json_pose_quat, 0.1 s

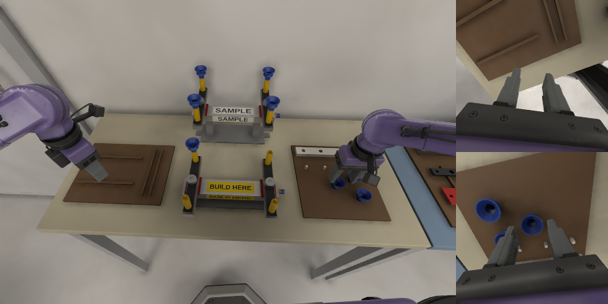R 431 -360 917, 0 0 -100, 9 100 0, 50. L 437 318 1002, 0 0 -100, -64 -77 0, 38. Base. Camera 125 -4 1464, 61 -3 -79, -5 -100 0
{"right": {"position": [0.431, -0.360, 0.917], "rotation": [0.000, 0.047, 0.999, 0.000], "gripper": 0.050}, "left": {"position": [0.437, 0.318, 1.002], "rotation": [0.001, 0.940, -0.340, 0.002], "gripper": 0.038}, "base": [0.000, 0.000, 0.000]}

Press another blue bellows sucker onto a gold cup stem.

{"right": {"position": [0.432, -0.360, 0.900], "rotation": [0.000, 0.047, 0.999, 0.001]}}
